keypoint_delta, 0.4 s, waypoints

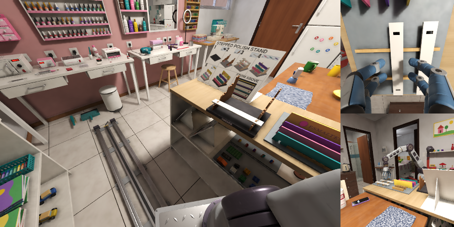R 766 333 70, -1 100 -1, 78 1 63, 50, tips 18 -33 146, 18 33 146, -18 33 147, -18 -33 147. Base. Camera 407, 0 66 75, 100 0 0

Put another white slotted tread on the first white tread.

R499506500498501496506501502t500500499i500500500m500500500r500500500 B500499500
